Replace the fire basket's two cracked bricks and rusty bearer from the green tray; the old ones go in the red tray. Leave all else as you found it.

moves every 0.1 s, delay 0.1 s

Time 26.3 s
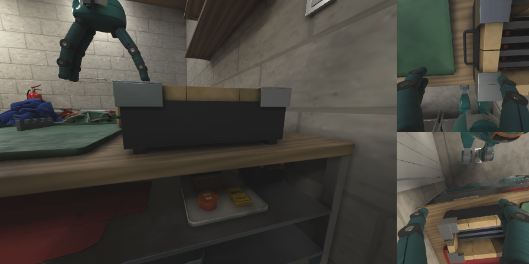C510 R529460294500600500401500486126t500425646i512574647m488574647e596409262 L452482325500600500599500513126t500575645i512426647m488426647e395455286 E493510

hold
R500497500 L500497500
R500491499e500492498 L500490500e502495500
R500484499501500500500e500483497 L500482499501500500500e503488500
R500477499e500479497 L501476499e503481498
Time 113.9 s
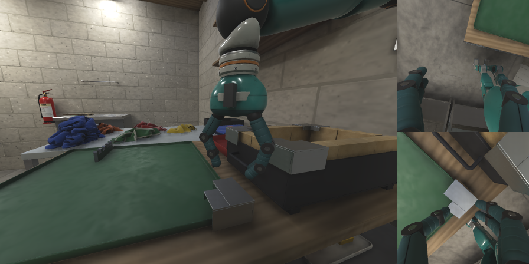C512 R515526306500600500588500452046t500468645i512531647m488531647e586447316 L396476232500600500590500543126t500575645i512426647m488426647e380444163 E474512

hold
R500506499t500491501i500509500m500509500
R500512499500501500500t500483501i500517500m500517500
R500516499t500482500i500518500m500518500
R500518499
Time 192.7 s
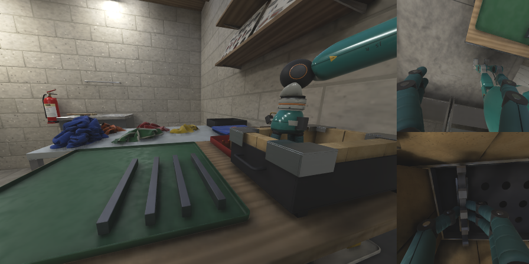C512 R557540337494600498597507525005t500490645i512512646m488512646e618459296 L396477232500600500590500543126t500575645i512426647m488426647e380445163 E474512

hold
R499499499t500521489i500481491m500482492
R499498499t500505498i500495499m500496499
Rt500499500i500501500m500501500
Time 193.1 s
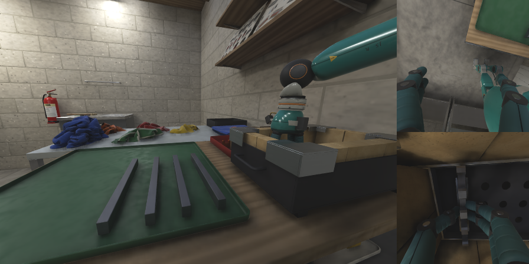C512 R557540337494600498597507525006t500489645i512512646m488512646e618459296 L396477232500600500590500543126t500575645i512426647m488426647e380445163 E474512

R499497500t500498500i500502500m500502500
R500497500t500498499i500503499m500503499
R501497500t500494499i500505499m500505499
R501495500t500493500i500505500m500505500
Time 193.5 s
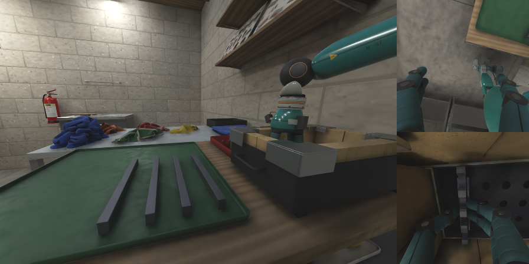C512 R556539337493600498597507525011t500486646i512515646m488515647e618458296 L396477232500600500590500543126t500575645i512426647m488426647e381445163 E474512

R501491500i500503500m500503500
R501485500i500501501
R502480501t500497500
R503476501t500498500
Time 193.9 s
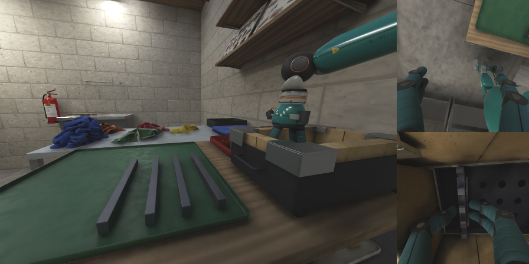C512 R557535337493600498597507525021t500480645i512519646m488519646e618457295 L396477232500600500590500543126t500575645i512426647m488426647e380445163 E474512

R504473501t500500501
R503477501t500501500m500500501
R502485500
R501492500
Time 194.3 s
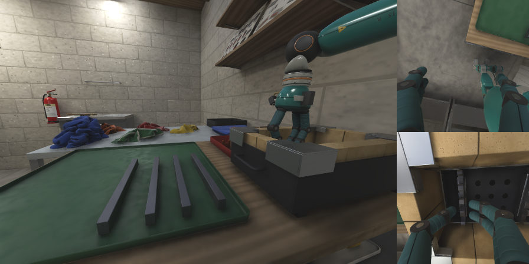C512 R558525338493600498597507525023t500479646i512519647m488519646e619453292 L396477232500600500590500543126t500575645i512426647m488426647e381445163 E474512

hold
hold
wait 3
R500501501
hold
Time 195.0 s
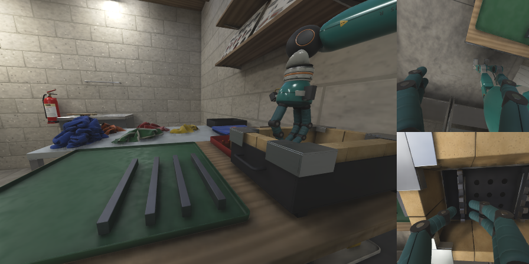C512 R559523338493600498597507525022t500480645i512519647m488519647e619453292 L396477232500600500590500543126t500575645i512426647m488426647e381445163 E474512

hold
hold
R504491500
R505480501
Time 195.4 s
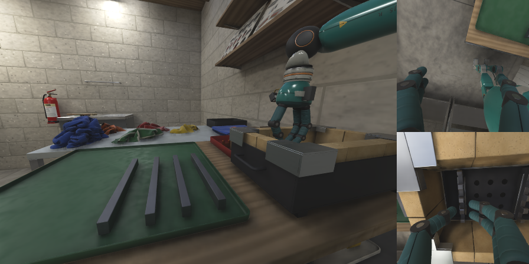C512 R559523338494600498597507525022t500480645i512519647m488519647e619453292 L396477232500600500590500543126t500575645i512426647m488426647e381445163 E474512

R497469501
R486463500
R464473497500500499500e483506523
R445488494
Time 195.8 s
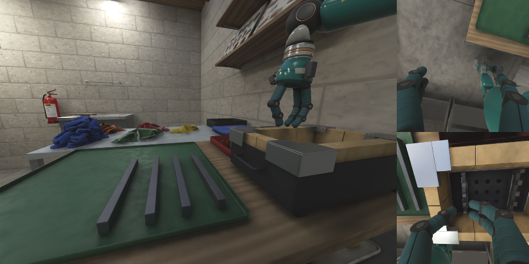C512 R555509338493600498597507525022t500480645i512519647m488519647e619451292 L396477232500600500590500543126t500575645i512426647m488426647e380445163 E474512

R437496493500500499500
R437499493500500499500
R436500493500500499500
R437500493e448510532
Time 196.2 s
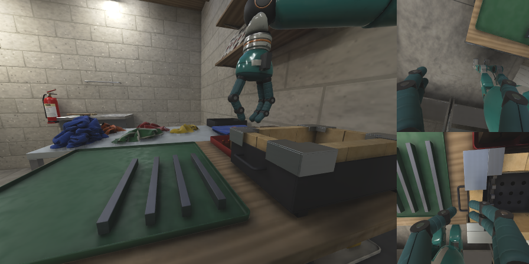C512 R528507334496600498597505525022t500480645i512519647m488519647e603458309 L396477232500600500590500543126t500575645i512426647m488426647e380445163 E474512

R437501492501499499500e444506527
R437502492e441505522
R437504493
R438504493501500500500
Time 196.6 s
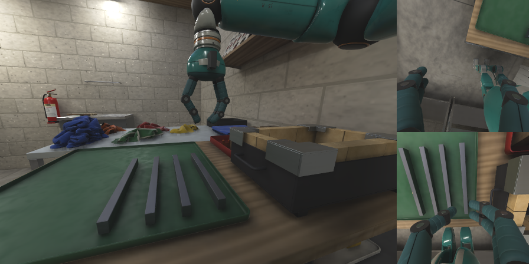C512 R500507331497600499596503526022t500480645i512519647m488519647e578462322 L396477232500600500590500543126t500575645i512426647m488426647e381445163 E474512

R438509493501500499500
R439513493
R440520493
R444526494501499500500
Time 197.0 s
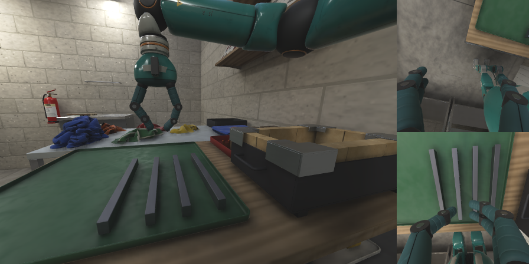C512 R472512328499600499597501526022t500480645i512519647m488519647e550464324 L396477232500600500590500543126t500575645i512426647m488426647e381445163 E474512

R455536495
R466542497501500500500
R482536499
R493526500
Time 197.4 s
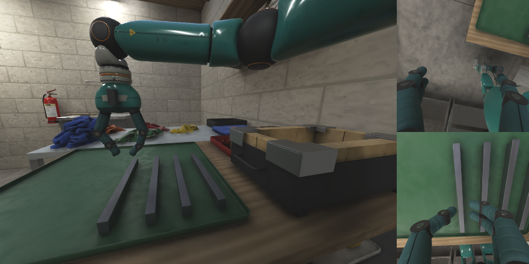C512 R454528326500600500596500526022t500480645i512519647m488519647e529471320 L396477232500600500590500543126t500575645i512426647m488426647e381445163 E474512

R498513500
hold
hold
hold
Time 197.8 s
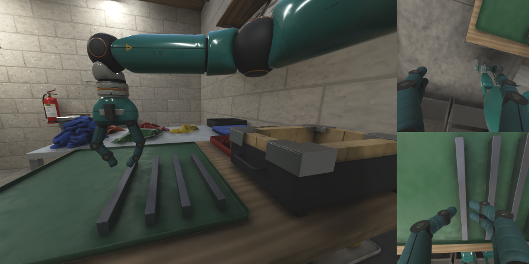C512 R453532325500600500596500526022t500480645i512519647m488519647e527475319 L396477232500600500590500543126t500575645i512426647m488426647e381445163 E474512

R501508500t500497500i500503500m500503500
R501517500
R500524499i500503500
R500526498
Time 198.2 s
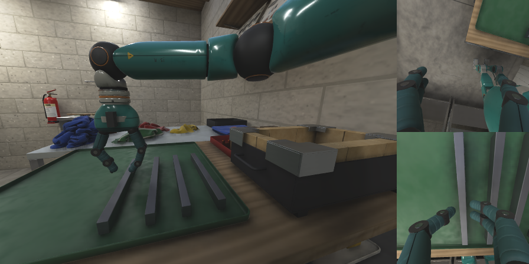C512 R453537325500600500596500526027t500477645i512521647m488521647e528477319 L396477232500600500590500543126t500575645i512426647m488426647e380445163 E474512

R500521499
R500513500
R500506500
hold
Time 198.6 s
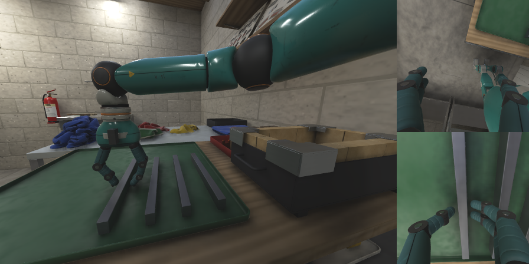C512 R453545325500600500596500526028t500477645i512522647m488522647e528482319 L396477232500600500590500543126t500575645i512426647m488426647e381445163 E474512

hold
Rt500504500i500495500m500495500
Rt500505500m500494500
Rt500505500i500495500m500494500
Rt500505500i500494500m500494500
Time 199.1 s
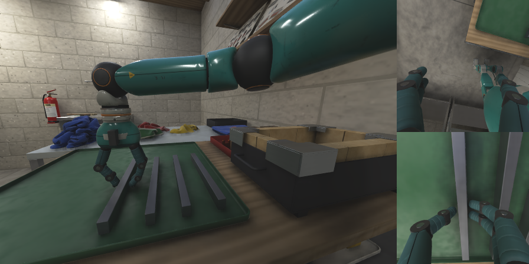C512 R453545325500600500596500526020t500481645i512518647m488518647e528482319 L396477232500600500590500543126t500575645i512426647m488426647e381445163 E474512

Rt500505500i500494500m500494500
Rt500505500i500494500m500498499
Rt500506498i500495498m500494498
Rt500519491i500485493m500483493
Rt500530482i500476487m500474487
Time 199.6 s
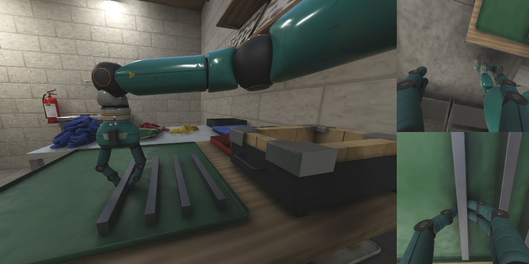C512 R453545325500600500596500526013t500484646i512514647m488514647e528482319 L396477232500600500590500543126t500575645i512426647m488426647e380445163 E474512

Rt500533479i500474486m500472485
Ri500473486m500472485
hold
hold
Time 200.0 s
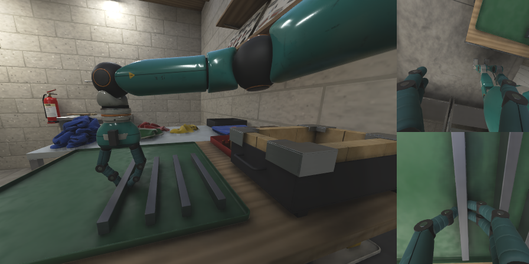C512 R453545325500600500596500526010t500486645i512513646m488513647e528482319 L396477232500600500590500543126t500575645i512426647m488426647e381445163 E474512

hold
R500498499
hold
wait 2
R500493500
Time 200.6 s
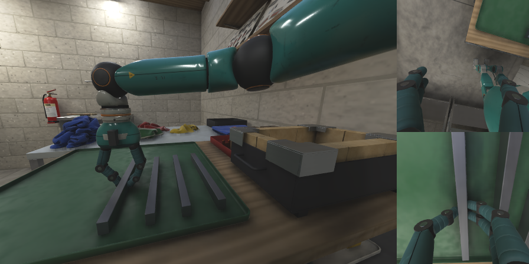C512 R453545325500600500596500526010t500486645i512513646m488513647e528482319 L396477232500600500590500543126t500575645i512426647m488426647e381445163 E474512

R500486500
R499476500500501500500
R500466500500503500500
R503454500500506501500
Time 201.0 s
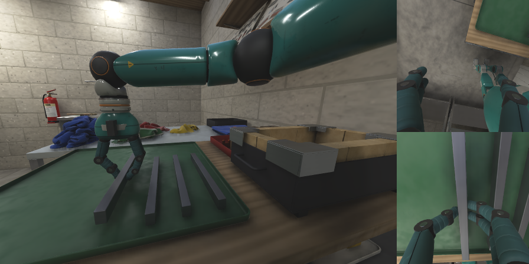C512 R453539325500600500597500525010t500486645i512513646m488513647e528479319 L396476232500600500590500543126t500575645i512426647m488426647e381445163 E474512

R507445501500510503500
R515442502500514503500
R525446503499515503500
R535452505499516503500
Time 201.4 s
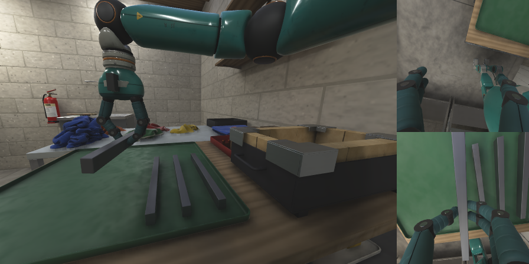C512 R458516326496600500600504508010t500486645i512513646m488513647e533468321 L396477232500600500590500543126t500575645i512426647m488426647e381445163 E474512

R543458507500518503500
R550467507500519503500
R555474508500520504500
R558481508501520504500
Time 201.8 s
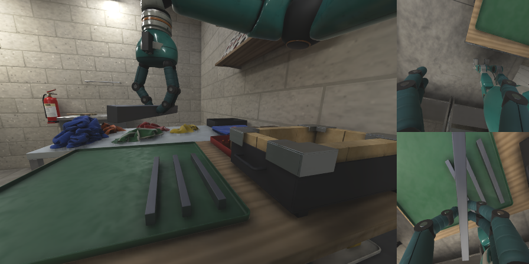C512 R478499329491600502598510481010t500486645i512513646m488513647e553460324 L396477232500600500590500543126t500575645i512426647m488426647e381445163 E474512

R558486508501520504500e561490490
R559490508501521503500e563490484
R560493508501521503500
R559496509502521503500
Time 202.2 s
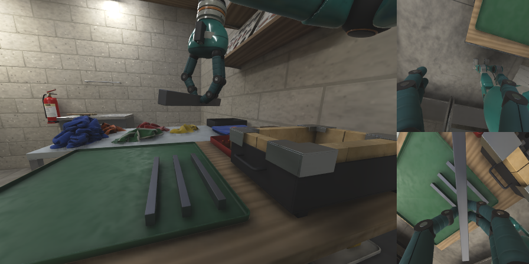C512 R503495332486599508586516452010t500486645i512514646m488513647e580457320 L396477232500600500590500543126t500575645i512426647m488426647e381445163 E474512

R560497509503521503500
R560498508503520503500
R559499507502520503500
R560501508503520502500
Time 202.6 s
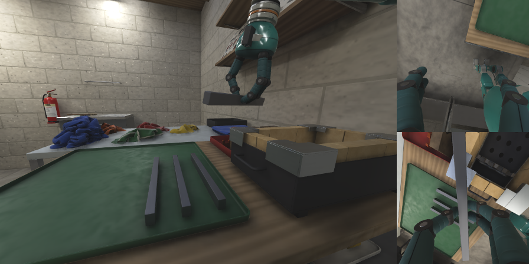C512 R530495337484597517566523428010t500486645i512514646m488513647e606453306 L396477232500600500590500543126t500575645i512426647m488426647e381445163 E474512

R558502508503518501500
R558505508503517501500
R558508507503517501500
R556514507503516501500e516486457
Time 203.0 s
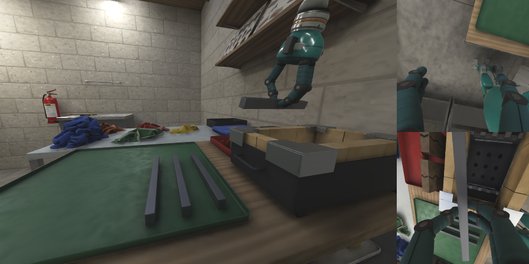C512 R556498341487596525542528414010t500486645i512514646m488513647e622446285 L396477232500600500590500543126t500575645i512426647m488426647e381445163 E474512

R550522507503514501500e511490466
R535534505504510501500e506493478
R518542504506506501500
R505543505506503501500
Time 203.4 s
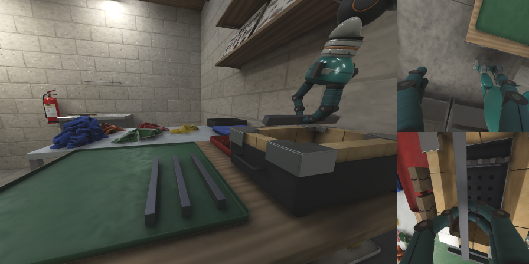C512 R575511344490594532525534409010t500486645i512514647m488514647e627441270 L396477232500600500590500543126t500575645i512426647m488426647e380445163 E474512

R499536508505501501500
R497527509
R497517509
R498508505
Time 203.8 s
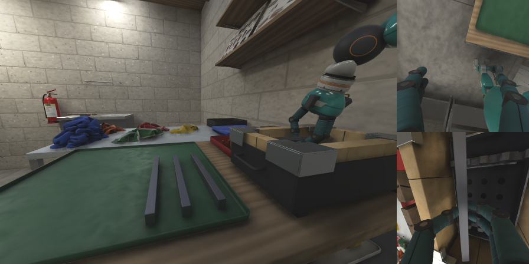C512 R575526348490592537523539411010t500486644i512514647m488513647e626442274 L396477232500600500590500543126t500575645i512426647m488426647e380445163 E474512

R499500501
hold
hold
R500502504501500499500
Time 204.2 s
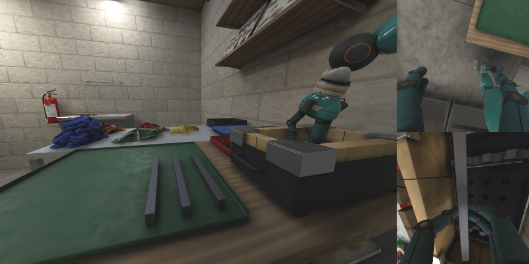C512 R575528349490592537523539411010t500486644i512514647m488514647e626444276 L396477232500600500590500543126t500575645i512426647m488426647e381445163 E474512

R500506509501500498500
R500509508t500531481i500472485m500471485
R500509504501500499500
R500507501
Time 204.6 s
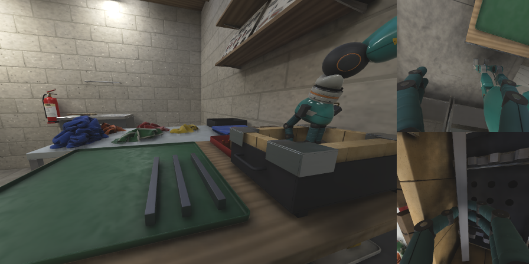C512 R575531352491592538523539411010t500486645i512514647m488514647e625446279 L396477232500600500590500543126t500575645i512426647m488426647e380445163 E474512

R499505500
R500504501
R500504501
R500502500
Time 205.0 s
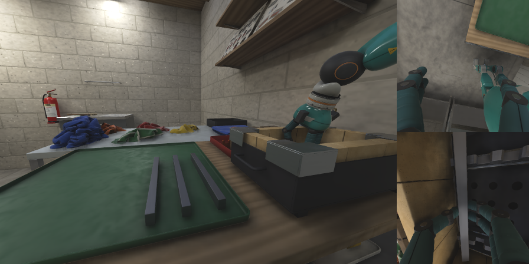C512 R575535353492592539523540411010t500486645i512514647m488514647e624447281 L396477232500600500590500543126t500575645i512426647m488426647e380445163 E474512

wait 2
R500500499t500524488i500478490m500478490
R500499499t500509496i500492497m500492497
Rt500499500i500501500m500501500
R500498499t500498500i500502500m500502500
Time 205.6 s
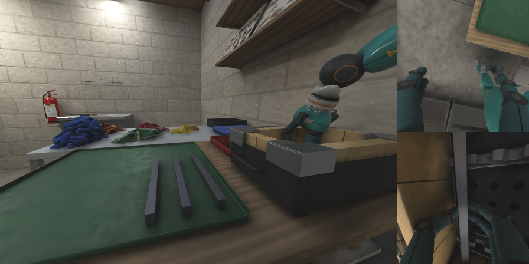C512 R575535353492592539523540411011t500486645i512514647m488514647e624447282 L396477232500600500590500543126t500575645i512426647m488426647e381445163 E474512

Rt500498500i500503500m500503500
R500497499t500497500i500504500m500504500
R500492497t500495500i500505500m500506500
R501484495t500495500
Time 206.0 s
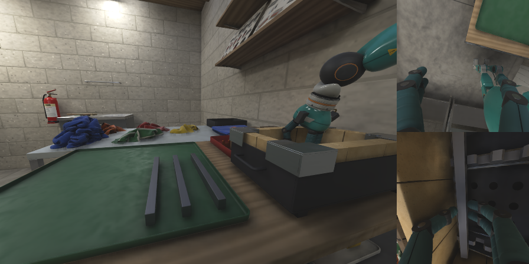C512 R575535353492592539523540411018t500482645i512517647m488517647e625447281 L396477232500600500590500543126t500575645i512426647m488426647e381445163 E474512

R502474492
R501465488t500499500m500501500
R495457487499497500500t500501500e505491479
R484455488498492500500
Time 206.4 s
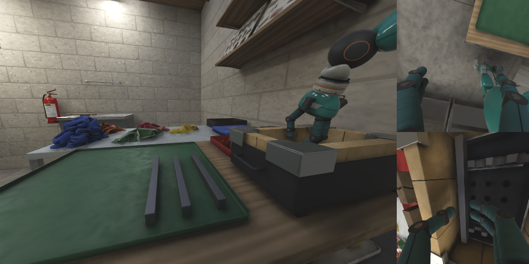C512 R575524350492592539523540411027t500477646i512521647m488521647e626442275 L396477232500600500590500543126t500575645i512426647m488426647e381445163 E474512

R465466490496487499500
R448480491495482498500
R440492492494479498500
R438496492494477497500
